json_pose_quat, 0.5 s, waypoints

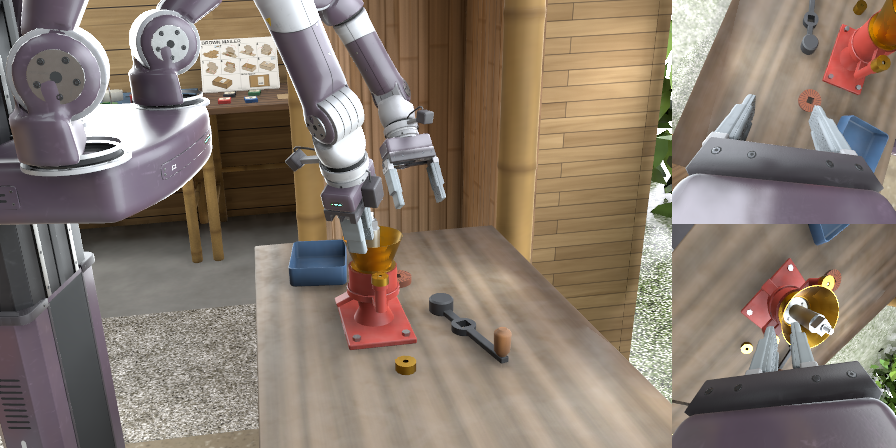R 397 1 173, 11 34 -93, 30 88 36, 22. L 498 284 144, 23 -52 -82, -92 -39 -1, 76. Base. Camera 453 -956 552, -9 93 -35, 100 8 -5
{"right": {"position": [0.397, 0.001, 0.173], "rotation": [0.028, 0.162, 0.970, 0.180], "gripper": 0.022}, "left": {"position": [0.498, 0.284, 0.144], "rotation": [0.161, 0.794, -0.529, 0.254], "gripper": 0.076}, "base": [0.000, 0.000, 0.000]}

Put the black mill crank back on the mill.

{"right": {"position": [0.477, 0.006, 0.192], "rotation": [0.030, 0.302, 0.946, 0.110]}, "left": {"position": [0.498, 0.285, 0.144]}}
